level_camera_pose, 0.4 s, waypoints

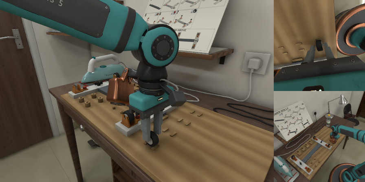R 34 263 348, 0 100 0, -74 0 -67, 32. Camera 1084, -1 38 93, 100 2 0
R508566337500600500426500433032

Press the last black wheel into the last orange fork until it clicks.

R508565337500600500426500433000
